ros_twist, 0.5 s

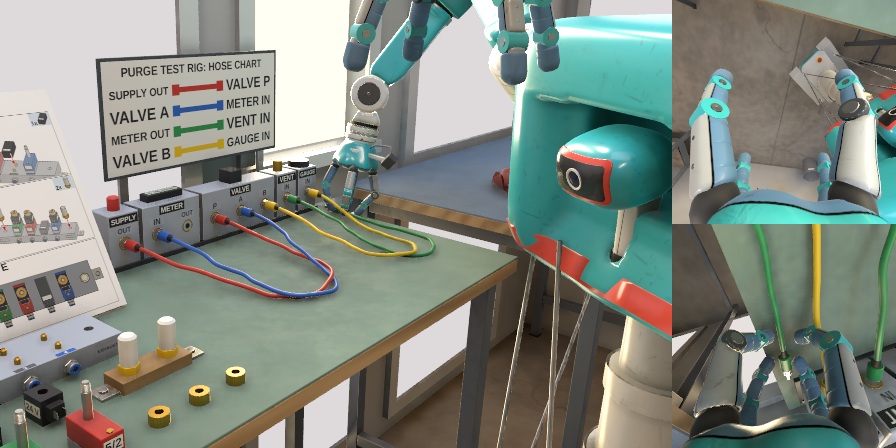R 202 -602 17, 21 8 -97, 89 -42 16, 34, tips 0 -23 123, 24 0 123, 0 24 123, -24 0 123. L 391 148 357, 0 0 -100, 0 -100 0, 126, tips 0 73 123, 73 0 123, 0 -73 123, -73 0 123. Base. Camera 624 591 392, -31 -90 -31, -95 31 3

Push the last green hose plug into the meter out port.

right_twist: {linear: {x: -0.003, y: -0.004, z: -0.008}, angular: {x: -0.11, y: 0.26, z: -0.03}}
right_gripper: {position: 0.010}
right_thumb: {thumb_x: 0.000, thumb_y: 0.026, thumb_z: -0.009}
right_index: {index_x: -0.034, index_y: 0.000, index_z: -0.014}
right_middle: {middle_x: 0.000, middle_y: -0.036, middle_z: -0.016}
right_ring: {ring_x: 0.035, ring_y: 0.000, ring_z: -0.014}
left_twist: {linear: {x: 0.000, y: 0.000, z: 0.000}, angular: {x: 0.00, y: 0.00, z: 0.00}}
left_gripper: {position: 0.126}
left_thumb: {thumb_x: 0.000, thumb_y: 0.000, thumb_z: 0.000}
left_index: {index_x: 0.000, index_y: 0.000, index_z: 0.000}
left_middle: {middle_x: 0.000, middle_y: 0.000, middle_z: 0.000}
left_ring: {ring_x: 0.000, ring_y: 0.000, ring_z: 0.000}
cmd_vel: {linear: {x: 0.000, y: 0.000}, angular: {z: 0.000}}
